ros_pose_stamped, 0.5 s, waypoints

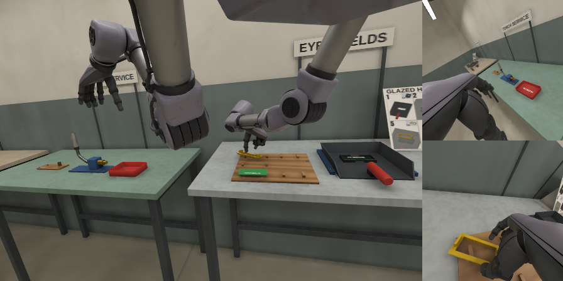R 562 -318 50, 23 8 -97, 4 -100 -7, 31, tips 15 15 124, 23 78 125, 5 44 74, -11 40 66, -27 38 59. L 574 244 331, 23 -8 -97, -87 -46 -17, 96, tips 15 12 123, 26 -105 124, 5 -106 125, -16 -106 122, -40 -102 103. Base. Camera -197 295 371, 85 -45 -26, -49 -87 -10
right_pose: {position: {x: 0.5621, y: -0.3183, z: 0.0499}, orientation: {x: -0.992, y: -0.018, z: -0.117, w: 0.037}}
right_gripper: {position: 0.0309}
right_thumb: {thumb_x: 0.0146, thumb_y: 0.0152, thumb_z: 0.1245}
right_index: {index_x: 0.0233, index_y: 0.0781, index_z: 0.1254}
right_middle: {middle_x: 0.0050, middle_y: 0.0440, middle_z: 0.0742}
right_ring: {ring_x: -0.0113, ring_y: 0.0404, ring_z: 0.0661}
right_little: {little_x: -0.0270, little_y: 0.0376, little_z: 0.0594}
left_pose: {position: {x: 0.5736, y: 0.2444, z: 0.3314}, orientation: {x: -0.847, y: 0.518, z: -0.119, w: 0.028}}
left_gripper: {position: 0.0960}
left_thumb: {thumb_x: 0.0150, thumb_y: 0.0120, thumb_z: 0.1231}
left_index: {index_x: 0.0259, index_y: -0.1054, index_z: 0.1244}
left_middle: {middle_x: 0.0050, middle_y: -0.1062, middle_z: 0.1253}
left_ring: {ring_x: -0.0161, ring_y: -0.1063, ring_z: 0.1217}
left_little: {little_x: -0.0397, little_y: -0.1020, little_z: 0.1032}
base: {forward: 0.0000, left: 0.0000, turn_left: 0.000}

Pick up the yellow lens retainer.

right_pose: {position: {x: 0.5855, y: -0.3253, z: 0.0286}, orientation: {x: -0.994, y: -0.019, z: -0.018, w: 0.107}}
right_gripper: {position: 0.0311}
right_thumb: {thumb_x: 0.0148, thumb_y: 0.0149, thumb_z: 0.1237}
right_index: {index_x: 0.0229, index_y: 0.0783, index_z: 0.1254}
right_middle: {middle_x: 0.0050, middle_y: 0.0440, middle_z: 0.0743}
right_ring: {ring_x: -0.0115, ring_y: 0.0403, ring_z: 0.0656}
right_little: {little_x: -0.0272, little_y: 0.0370, little_z: 0.0591}
left_pose: {position: {x: 0.5738, y: 0.2442, z: 0.3316}, orientation: {x: -0.847, y: 0.518, z: -0.119, w: 0.028}}
base: {forward: -0.0001, left: -0.0001, turn_left: 0.000}
